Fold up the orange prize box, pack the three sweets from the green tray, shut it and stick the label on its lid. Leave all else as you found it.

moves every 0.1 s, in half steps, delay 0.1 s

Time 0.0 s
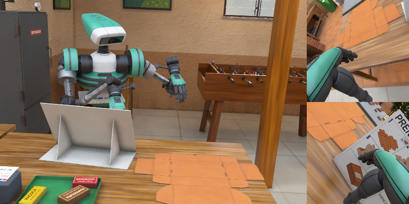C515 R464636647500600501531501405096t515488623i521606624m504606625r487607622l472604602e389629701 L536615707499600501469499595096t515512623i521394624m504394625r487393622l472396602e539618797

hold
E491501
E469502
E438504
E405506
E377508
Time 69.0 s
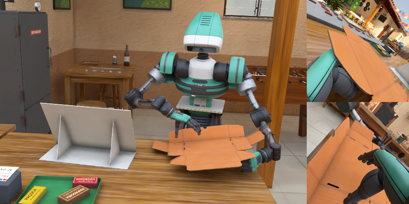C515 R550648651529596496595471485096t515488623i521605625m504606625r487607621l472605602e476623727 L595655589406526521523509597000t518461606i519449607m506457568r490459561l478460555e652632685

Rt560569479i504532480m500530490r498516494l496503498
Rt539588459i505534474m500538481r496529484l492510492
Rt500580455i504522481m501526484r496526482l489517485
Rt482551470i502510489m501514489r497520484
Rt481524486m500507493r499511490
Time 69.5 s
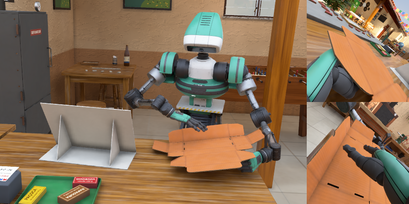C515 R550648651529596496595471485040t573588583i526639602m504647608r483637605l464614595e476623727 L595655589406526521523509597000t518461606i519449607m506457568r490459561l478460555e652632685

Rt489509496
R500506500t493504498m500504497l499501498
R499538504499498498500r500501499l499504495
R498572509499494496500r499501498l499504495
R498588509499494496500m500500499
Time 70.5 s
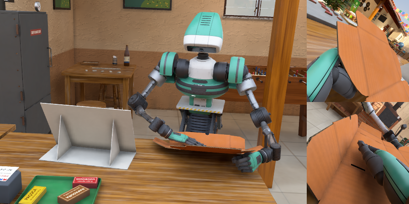C515 R550677653534594496594466490028t555604574i526640601m504652604r482645598l460622586e482631731 L595656589406526520523509597000t517461606i519449607m506457568r490459561l478460555e652632685

R498556501i500503496m500501499r501501499
R499552502i500501498r501501499l500501498
R499538502i500497503r501499500l501499501
Rt499500501i500496504m500498502r501499500l500501499
Rt499500502i500496504m500497503l500500499
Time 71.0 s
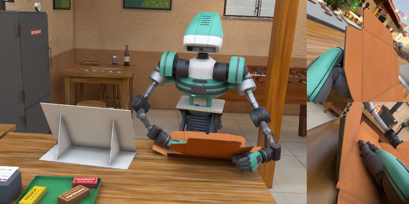C515 R550683652538592495592461491033t555605573i527647593m505658597r482648593l461623585e486635731 L595655590406525521524509597000t517460606i519449607m506457568r490459561l478460555e652632685

Ri500495505r500497503
Rt500499503i500495505m500496504r500494506l499500499 L498500499498500499500
Rt501498503i500494505m500495504r501493507l500498501 L493496504486506496500
Rr501493508l500499500 L489492512475514493500
Rt499498503i501495504m500496503r501495507l500498501 L486490517471518492500
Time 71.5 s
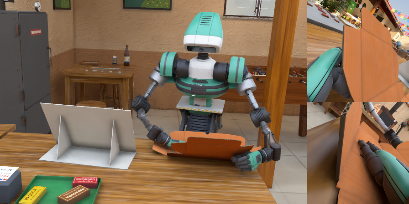C515 R550684652539592495592461491032t556605573i527647592m504658596r482647593l460624583e486635731 L595655591407528522527515595000t517460605i519449607m506457568r490459561l478460555e652632684

Rt500498503i500494506m500493507r500494508l500498502 L484488517469518493500
Rt500498504 L484490517469516493500
Rt499498505i500494507m499492509r500492509l500498503 L486490517469516493500
Rt499497505i500493508m499492509r500492509 L489490520469518493500
Ri500493508m499492510r500492509l500498503 L490490522467518493500
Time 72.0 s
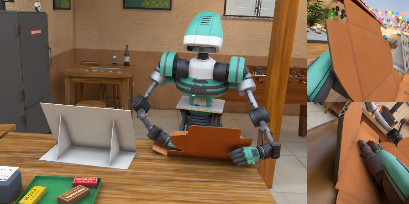C515 R550683652539592495592461491031t555605573i527646592m504656596r482647594l460623583e486635731 L592652596413541527544539581000t517460606i519449607m506457568r490459561l478460555e650631682

Rt498498505i500493508r500491510 L495492525466516491500
Rt499497505i500493509m500492510r500491510l499500500 L498494528466514491500
Rt500497504m500491510r500493508l500500501 L501496531466514491500
R497530503t500497505i500493509m500491510r500493509l500500501 L503498530469516493500
Rt501497504i500492509m500490511l500499502 L502500529469516493500
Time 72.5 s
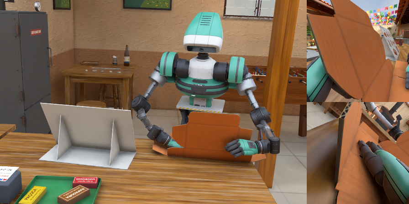C515 R550683652539592495592461491032t555604574i527646593m504656598r482647595l460623584e486635731 L591650603421556525559557557000t518460606i519449607m506457568r490459561l478460555e652632684

Rt499497504i500492510m500489512r500491510l500498503 L503500524469518493500
Rt501497504i500493508m500489512 L503504524471518492500
Rt500497504i500492509m500491510r500491510 L502506522471518492500
Rt501498504m500491510r500491509l501496504 L502508522471520492500
Rt500498504i500491509m500491510l500499501 L502508520471520492500
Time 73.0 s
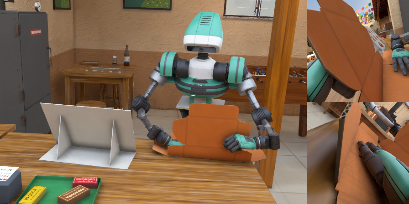C515 R550683652540592495591460491032t555604575i527645595m504655600r482646597l460622586e486635731 L592651610430568520571565528000t518460606i519449607m506457568r490459561l478460555e654632686

Rt500498503i500491509m500490511l500499500 L501508523472520491500e515494502
Rt501498503i500491509m500490511l500500499 L501510525472520490500
Ri500491510m500489512 L501514525471520488500
L502516529473518487500
Ri500490510l501499501 L502518535478516482500t500498499i500503499
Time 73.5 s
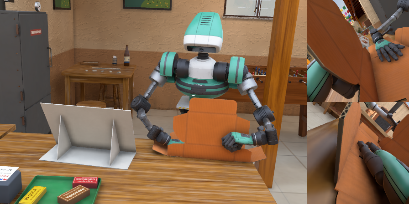C515 R550683652540592495591460491031t555604575i527645595m504655600r482645597l460622586e486635731 L593653617441580513580560496000t518460606i519449607m506457568r490459561l478460555e657631686

Rt503497503m500488512l501500500 L504522543484514475500t501495498i501505498m500499498r499500498l500500499
Rt503497502i500490510r500491509l501499501 L506524548491508476500m500500497r499500497l501499498
L504526549494502479500t501493497i501506497m500500497
Ri500490510l499501499 L503518530499500488500i501507497m500500497r500499498l501499498
Rt502498502i500490511 Lr500499498l500499498
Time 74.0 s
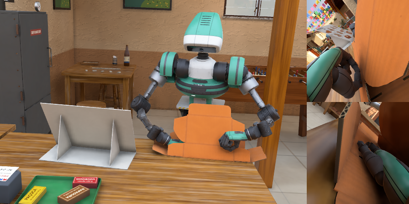C515 R551683652540591495591460491031t556603575i527644596m505654601r482645597l461621586e486635731 L594659629460591507589541482000t517460606i519449607m506456565r490459558l479459553e665631693

Rt504498501m499488512 L500504500t502494497i501506497m500499498
Ri499489511m499487512 Lt502493497r500499498
Rt502499501i499490510 Ll500500499
L499504498500500500500
Ri499489511m499487513
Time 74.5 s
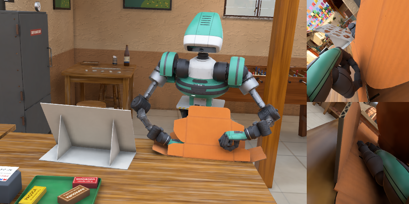C515 R551683652540591495591459491031t556603575i527644596m504654601r482645597l460623585e486635731 L595659630460591508590541482000t517460606i519449607m506455563r490457556l478458551e666631694

hold
L500502494
L499492467503498503500
Ri500488511m500486514 L498482436502494506500
Ri500488511 L503482418502490506500t501494497
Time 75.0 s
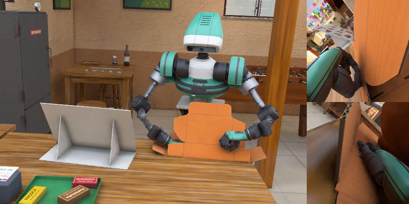C515 R551683652540591495591460491031t556603575i526644596m504654601r482645597l460623585e486635731 L594658626459591508589542483000t517460606i519450607m506455563r490457556l478458551e665631692

L510490416501484504500
L525494422501478502500t501493496
R493526506i499488512m500485514 L539494428500474500500
R493490506507504523500 L555496438499472498500
R494450508506508527500t501499500i500488512r501492508 L567496451499470498500t502493496
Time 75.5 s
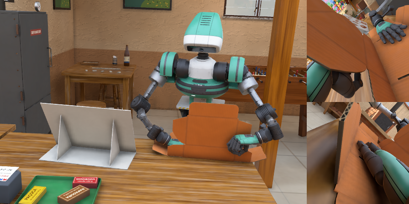C515 R550682652539592495591461491030t557603576i526643597m504653602r482644598l460623585e486635731 L601655605456590501590544500000t517460606i519449607m506455563r490457556l478458551e658627682

R501420504505510525500t499501499 L583490469499468498500t501495497i501505497m500499498r500499499l500499499
R513402500504512520500i500498501m500492506r500503497e466458483 L594484485501466498500t501499499i500501499m500500499r500499500l501500500e558488535
R530400497504514520500t499501499i500506494m500506495r500507493 L586484493508466498500m500501502r500501502l501501502
R545408491506516521500t499501499i500509492m500511491r500507493 L568488497515468500500m500501504r500501503l501502503
R556416484506516519500i500509491m500512490 L550494500518468505500m500501504r500501503l501501503
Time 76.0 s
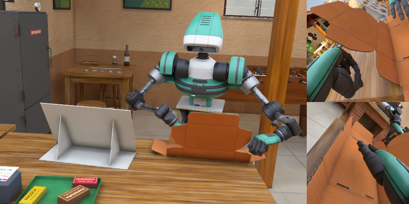C515 R554660652520598496596479479021t556604575i526636604m504643612r483642601l460623585e478627729 L623651599459591492586541529000t517460606i519449608m506456563r490457557l478459552e670624688

R559418480506516519500i500506494m500508492r500502498 L537498499521468506500m500500503r500501503
R561420482506516519500 L530498502523470506500m500500502
R556424483505516517500m500502497 L528496502523470506500m500500502l500500501
R535454492503510512500 L525498505523472508500i501501499
R512484497 L525500505523472508500
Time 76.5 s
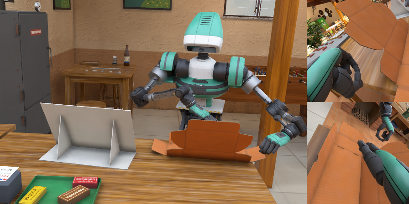C515 R568639648502600499594498465030t555604574i527644596m504653602r483645597l460623585e486617711 L633650599455589498571537560000t517460606i519449608m507456567r490459560l479459554e677623695

R500500500 L520500504523472508500
L518498505525472507500
L520498504525472507500
L520498504523472508500e522484518
L520500504523472508500
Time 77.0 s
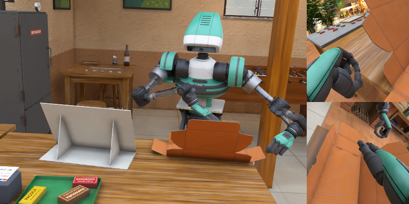C515 R569638648502600500593498464030t555604574i527644597m504654601r483645597l460623585e487615710 L639649601448585505549525583000t517460606i520448607m507456568r490459560l478459555e682621700

L520500504523472508500
L518500505524472510500i500502499
L520498504524470510500
L519500507525472507500
L518500505523474506500
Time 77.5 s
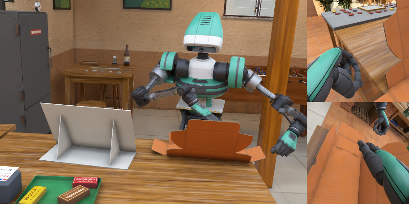C515 R569638648502600500593498464030t555604574i527644597m504654601r483645597l460623585e487615710 L644649602439579508523508597000t517460606i520449607m507456568r490459560l478459555e687617705

L511500503514484504500
hold
hold
L500500500500500500500
hold
B496493502
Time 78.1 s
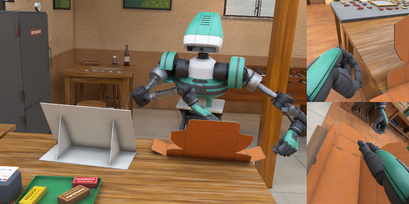C515 R569638648502600500593498464030t555604574i527644597m504654601r483645597l460623585e487615710 L645649603436577508513500599000t517460606i520449607m507456568r490459560l478459555e689615706

B489482504
L495494506 B483472507
B481468507
B482471507
B488480505
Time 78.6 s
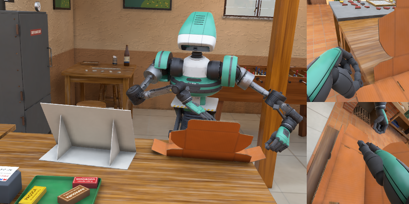C515 R561638658502600499594498466030t555604574i527644597m504654601r483645597l460623585e480615717 L638648615436577507511500599000t517460606i520449607m507456568r490459560l478459555e682615717

hold
hold
hold
hold
hold
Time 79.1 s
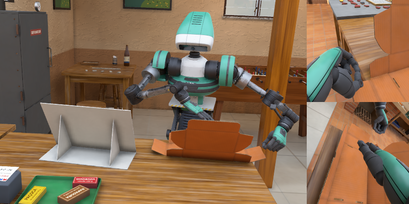C515 R560639660501600500594499467030t555604574i527644597m504654601r483645597l460623585e476615720 L638649617436576507510500599000t517460606i520449607m507456568r490459560l478459555e678615722

hold
Lt500499499
hold
hold
hold
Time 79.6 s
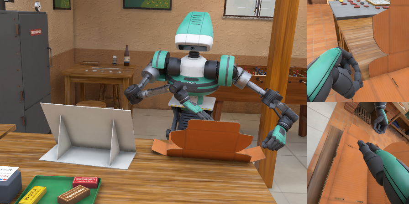C515 R560638660502600500594498467030t555604574i527644597m504654601r483645597l460623585e476615720 L637649617436577507510500599000t517460606i520449607m507456568r490459560l478459555e678615722

Li500500501
Lt500505506i498490506m499500507r500501502
Lt497533518i497464512m498487531r499500518l502503508
Lt497561511i499438506m497449546r497475548l500495535
Lt498567495i500433493m498425535r495430549l495459549
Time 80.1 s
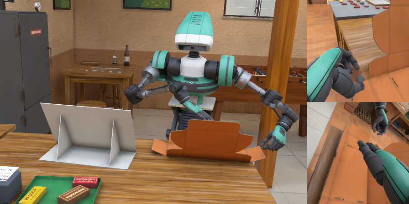C515 R560638660502600500594498467030t555604574i527644597m504654601r483645597l460623585e476615720 L637649617436577507510500599023t516477619i517427618m505453588r490461571l479462559e678615722

Lt499545486i504456488m499428510r497412524l490418524
Lt498521487r500433497l491420494
Lt501506494i503495496m501483494
Lt501502496m500493496r501491495l499487489
Lt501501498m500497498l500497497
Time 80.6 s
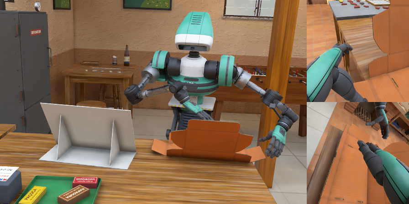C515 R560638660502600500594498467030t555604574i527644597m504654601r483645597l460623585e476615720 L637649617436577507510500599096t514536608i521370608m504372610r487372606l469377586e678615722

Rt501499500 Ll500499498
Rt517488505i499497503m500498502
Rt530458520i497494505m500493505r501498502l501501500
Rt519424536i496492507m500487506r503495503l504501500
Rt482400537i496490507m500483504r504489506l507502499
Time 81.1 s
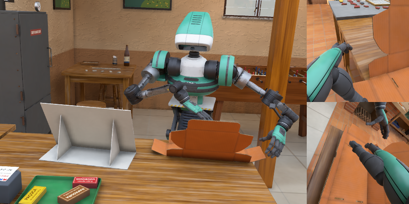C515 R560638660502600500594498467048t578581586i525639601m504649605r483644598l460624584e476615720 L637649617436577507510500599096t515536606i521370607m504370608r487369605l470377586e678615722

Rt439401517m500485501r504489505l508501499
Rt440431499i498495503m500491500
Rt461464490i499498501r501497501
Rt484486492m500499500r500499500l501501499
Rt493495495
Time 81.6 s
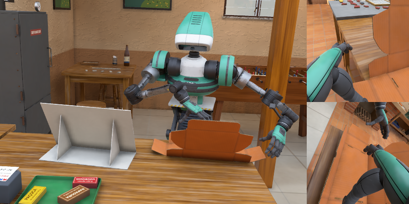C515 R560638660502600500594498467096t520467611i521630607m504631608r487631605l469624585e476615720 L637649617436577507510500599096t515536606i521370607m504370608r487369605l470377586e678615722

hold
Rt498499498 Le496508499
L500498500e481530499
Le465552499
L501498498e455558495
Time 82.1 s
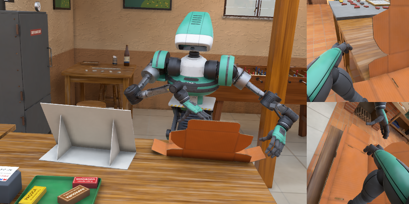C515 R560638660502600500594498467096t515464607i521630607m504631608r487631604l469625583e476615720 L637649618436577507511500599096t515536606i521370607m504370608r487369605l470377586e677618722

L501498498e450556493
L502498499499498498500e447552489
L502498499e443546486
Le439542481
L500498500e452530482
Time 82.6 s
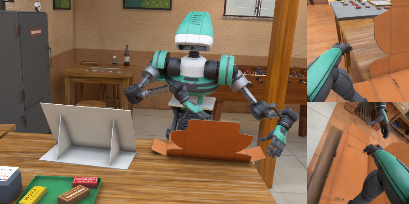C515 R560638660502600500594498467096t515464606i521630607m504631608r487631604l469625583e476615720 L637649617436577506510500599096t515536606i521370607m504370608r487369605l470377586e663632720

Le477514490
hold
hold
R503502497t500501501i500499501m500498501r500498501l501499502 L496500501t500499501i500502502m500501501r500501501l500499500
R506506492t500503502i500498501r500494505l502495505 L492502502t500497502r500506505l501502502
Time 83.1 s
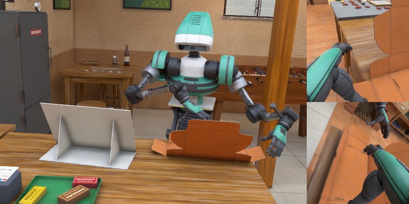C515 R560638660502600500594498467096t515464606i521630607m504631608r487631604l469625583e476615720 L637649618436577507510500599096t515536606i521370607m504370608r487369605l470377586e656636718

R507506488t500511507i500494504m500496502 L492504502t500489507i499507504m500504501
R507506488t500504504i500496504m500496504 L492504500t500496504i500505504m500504504r500504503l501503503
R508506490500502500500t500502503i500497503m500496504r500495504l500500501 L492504500t500498503i500505504m500504504r500504504
R508506490t500501502i500497503m500496504r500495504l501498503 L492504502t501498502i500503503m500505505r500505504l501502502
R508506490i500495504m500495504r500495504 L492504502t501498502i500504504m500505504r500505504l501502502
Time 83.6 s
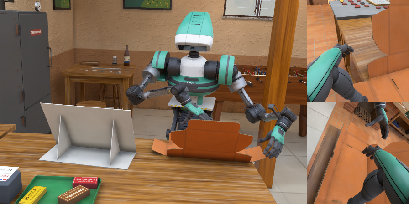C515 R562640657502600500594499466096t515470612i521625611m504625613r487623611l471621588e479615719 L635650618436577507510500599096t515530612i521377613m504375612r487376611l471380589e656637718

R508506490t500505503i500493506m500495504r500495504l501496504 L492504502t500495504i500505504m500505504r500506504l501504504
R508506490t500507505i500495504m500495504r500495504l501495505 L492504502t500493505i500505504m500504504r500505504l500502502
R508506490t500504503i500494504m500495504r500495504l500495504 L492504502t500496502i500507504m500505503r500505503l500503504
R508506490t500507504i500494504m500495503r500495503l500495504 L492504502t500493504i500506504m500505504r500505503l500503503
R508506490500502500500t500507504i500494504m500494504r500494503l500495504 L492504502t500493504i500506504m500505504r500506503l500505505
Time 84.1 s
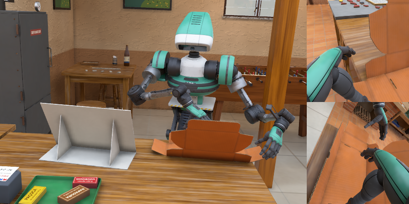C515 R564642654501600500594499466096t515477617i521617618m504618619r488616617l472613595e482615717 L633651618436577507510500599096t515523617i521385619m504382618r487384617l471384594e655638719

R508508490t500507504i500494503m500495503l500494504 L490506503t500493504i500505503m500505503r500505503
R508510490t500507504i500494504m500495503r500494503l500495504 L490506501t500494503i500507503m500506503r500504503l500505504
R508512490i500494503m500495503l500495504 L490506501t500495503i500505503m500506503r500504502l500504503
R506514490t500506503m500495503r500495502l500496503 L488506501i500505503m500505503r500505502l500506504
R506518490i500495502m500495502r500496501l500496503 L486508504t500495502m500505502r500505501l500507504
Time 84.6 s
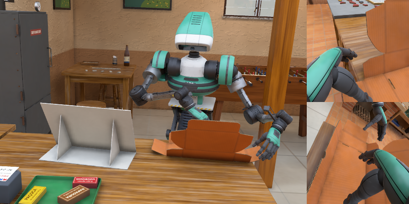C515 R566645651502600500594499465096t515487623i521607623m504610624r488608621l472606601e485616716 L630653618436577507510500599096t515514622i521393623m504391624r488392621l472391599e654639720

R508522490498502501500t500504501m500494501r500496500l500496502 L486510502t500494502i500505502m500505501r500504501
R508534490t500503501m500495500r500495500 L482518501i500504501m500505501r500505500
R506550490t500500501i500498501m500495500r500497500l500499500 L474526503m500505500l501500500
R504572493t500504501i500497501m500499500l500501500 L466536503t500492502i500502501m500502501l501502501
R501588498t500502500m500498500l501497502 L463540500498500501500t500499500i500500499m500501500l500497499
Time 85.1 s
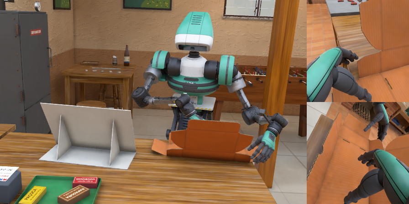C515 R567655648501600499593499464096t515491624i521603625m504602625r488601621l472601604e488618716 L625658619436577507510500599093t515507625i521400626m504398625r488399622l472397603e652641721

R500576500l501497502 L475528500t500496501i500502501m500501500l500501501
R500552500l500499501 L491508505t500491501i500506501m500503500l500502501
R499532502t500501501m499500501 L505484526t500503499i500499500m500501500
Rt500508503i500498501m499500502 L511472547
R494530502t501509503i501497501 L505470557i501494497
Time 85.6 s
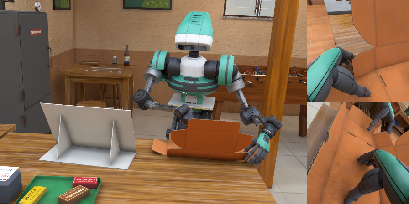C515 R568666648503600498593497464095t514490623i520601626m504599624r488601622l472599605e490623719 L621661623436577506510501599084t515501626i521404627m504400626r488399621l472400604e649643724

Rt501508502 L490470556i501494497
Rt501509502 L475474552i501495497
Rt501510502i500498500m500500501 L461478548502500501500i501494497
Rt501514503i500497500m500499501 L447484535i501496496
Rt501512503i500498500m500500501 L448492522500500500500
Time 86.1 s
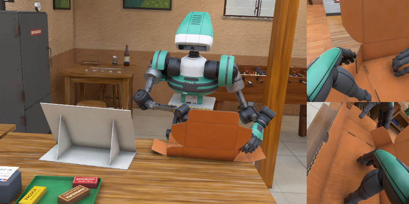C515 R568666648502600498593497464094t514489623i521598627m504599624r488601622l472599605e490623719 L615653638436577506510500600094t515507624i521397624m504400626r488399621l472400604e651645738

Rt501510502i500501499 L504504515498500492500i501500499
Rt501508502m500501501 L568512515497498482500i500502501
Rt501507502i500502499 L599504513498492478500i500504502
Rt501507502 L595492516496484476500i500503503
Rt501506502i500503499 L563502543495482483500i500502502e497498565
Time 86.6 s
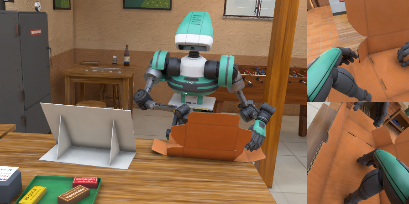C515 R568666648502600498593497464094t514489623i521597627m504598624r488601622l472599605e490623719 L626654643447585501505502600093t515507624i521398623m504400626r488399621l472400604e654644745

L532516566497482488500
Rt501508502i500502499 L512516546
Rt501516503i500497500m500499501 L504508514
Rt502524504i500493501m500496501
Rt501522504i500495501
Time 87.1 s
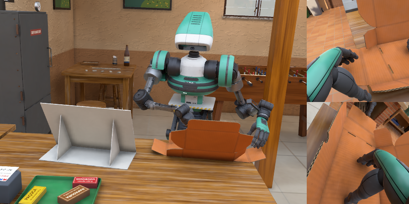C515 R568666648502600498593497464093t514489623i520596627m504599624r488601622l472599605e490623719 L633656654453588494496504600093t515507624i521399625m504400626r488399621l472400604e652644759

Rt501517503i500498500m500498501
Rt501513503i500501500m500499502
Rt501511502m500499501 L498502494
Rt501509502i500502499m500500501 L498504492
hold
Rt501508502
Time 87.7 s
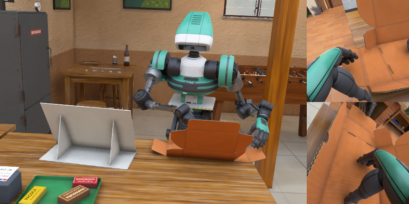C515 R568666648502600498593498464092t514491624i520596627m504599624r488601622l472599605e490623719 L632656653453588495496504600093t515507624i521399625m504400626r488399621l472400604e652644759

Rt501507502i501503499
Rt501506502m500501501
L489506499502496501500
Rt501507502 L465516507506490507500
Rt501511502i500501499m500500501 L458514497505488511500
L475498461502492514500
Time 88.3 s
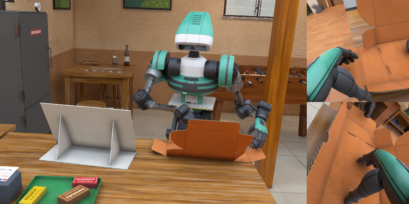C515 R568666648502600498593497464092t514490624i521596627m504598624r488601622l472599605e490623719 L629657654452587495492502600093t515507624i521399625m504400626r488399621l472400604e650645760

L490490440500498515500t500503500i500497500m500496500r500496500l500497499
L493492444499500513500t500503500
Rt501509502i500502499 L492496456501500510500t501503499i500497499m500496499r500496500l500497499
Rt501508502i500503499m500501501 L494500469500500506500t501503499i500497499m500496499r500496500l500498499
Rt501507502 L494502477t501505498i500496498m500495498r500495499l500496497
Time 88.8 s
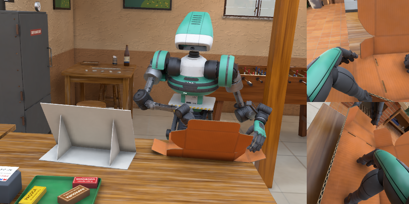C515 R568666648502600498593497464092t514490623i520595627m504599624r488601622l472599605e490623719 L624655643442581494489500599096t514512623i522396625m504396625r488395622l472397603e648647750

Rt501506502i501504499 L492502479499500502500t501505498i500495498m500495499r500495498
R494532502t501505502 L490504480499506504500t501506497i499496498m500495498r500495497l500494496
L486504479500514506500t501504497i500492496m500496498l499493495
Rt501507502i500502499 L478504481499520504500t504499500i500497499m500501500r500501500l499498499
Rt501510502i500500499m500500501 L472504487497526503500t501495501m500502501r500502501
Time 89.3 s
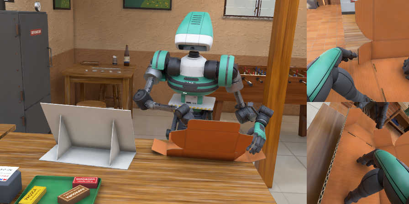C515 R568666648502600498593497464092t514490624i521596627m504599624r488601622l472599605e490623719 L622656638438578496494501600096t514521619i521393623m504389623r487388619l472392600e649647744

Rt501511502 L469500494496524499500t500504498i500503501m500505503r500505503l500504503
Rt501512502 L467496499495512495500t500495500i500510503m500502500r500507502l500505503
Rt501511502 L457496501494504493500t501480505i500518505m500506500
Rt501509502i500502499 L443502503495500489500t503463507i500523505m500509500
Rt501508502i500503499m500501501 L435508505498498484500t502466505m500512502r500498500l500498499
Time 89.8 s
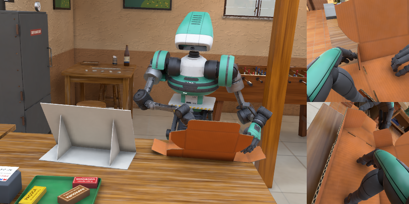C515 R568666648502600498593497464092t514490623i521595627m504599624r488601622l472599605e490623719 L613655638440580502510505599096t514515620i521400626m504394624r488395621l472397603e649646740

Rt501507502 L433518506499498482500t501475501i500509501l500498499
Rt501506502i501504499 L441522503502498483500t501491500i500500499m500503501r500497500
L459520501503498487500t500511500i500488498m500494500r500497499l500498499
Rt501505502 L477516498502500493500t500521501i501486498m500496500r500505500l500504502
Rt501506502i500503499 L487516497501500496500t500526499i501483497m500492499r500502500l500501501
